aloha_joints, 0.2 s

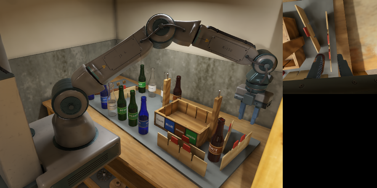R joints 27 53 -36 65 30 71 -55, 513 -461 1053, 1 0 -100, -13 -99 0, 34. Torso joints 604. Base. Camera -243 -594 1477, 67 59 -44, 66 -75 0
[0.479, 0.923, -0.637, 1.133, 0.531, 1.236, -0.961, 0.31, 0.604, 0.000, 0.000, 0.000]

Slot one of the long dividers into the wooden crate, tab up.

[0.474, 0.922, -0.625, 1.217, 0.541, 1.165, -0.982, 0.31, 0.604, 0.000, 0.000, 0.000]
